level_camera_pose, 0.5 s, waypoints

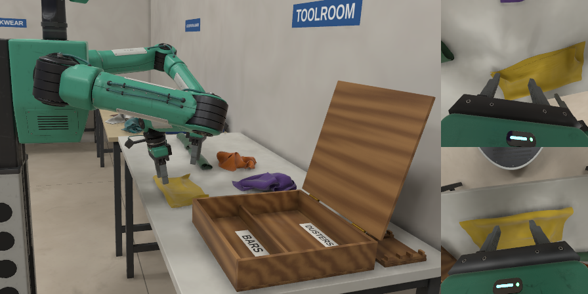R -186 471 1417, 16 98 7, -38 0 93, 64. L -79 432 1529, -11 99 -4, -14 -5 -99, 64. Base. Camera 1378, 1 24 97, 100 -4 0
R453618604516598507462500593064 L480608632489599496486495401064 B500500500

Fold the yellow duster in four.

R454619604 L481618615484598493537500407064
